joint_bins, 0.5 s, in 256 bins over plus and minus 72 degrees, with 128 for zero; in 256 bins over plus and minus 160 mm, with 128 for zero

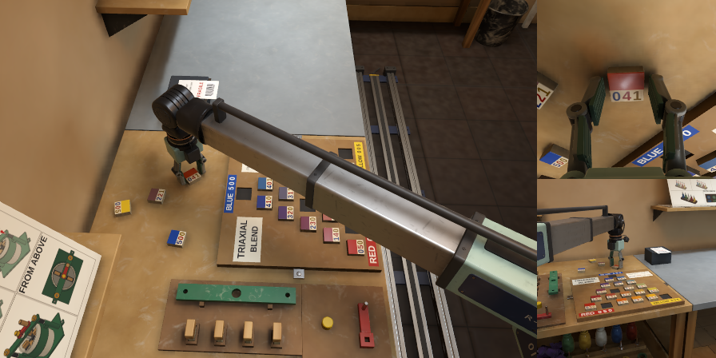R joints 33 88 226 226 0 -88 17, 811 -503 21, 0 0 -100, -77 -63 0, 46. Torso joints 648. Base. Camera 594 131 842, 2 -60 -80, -100 -3 0

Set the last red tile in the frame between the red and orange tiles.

128 128 128 128 128 128 128 64 128 128 128 128
